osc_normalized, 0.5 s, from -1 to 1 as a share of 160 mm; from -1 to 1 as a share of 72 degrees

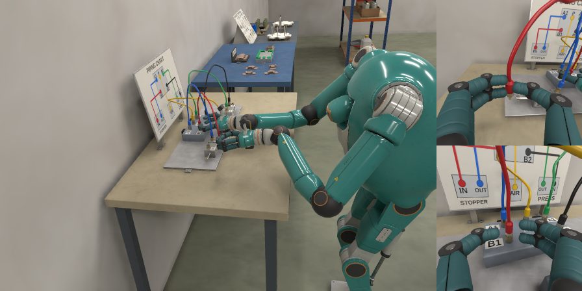R 728 -157 934, 96 -26 -14, -25 -96 8, 28, tips 0 -23 129, 12 22 131, -12 22 130. L 593 106 989, 99 -8 -15, -8 -100 0, 6, tips 0 13 129, 12 -10 130, -12 -10 131. Base. Camera 295 1249 1604, 22 -85 -48, -97 -21 -8

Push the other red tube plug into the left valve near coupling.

[-0.588, 0.061, 0.198, 0.012, 0.027, 0.009, 0.55, 0.000, 0.000, 0.000, 0.000, 0.000, 0.000, 0.000, 0.000, 0.000, 0.001, -0.058, -0.007, 0.004, -0.001, -0.009, 1.00, 0.000, 0.000, 0.000, 0.000, 0.000, 0.000, 0.000, 0.000, 0.000, 0.000, 0.000, 0.000]
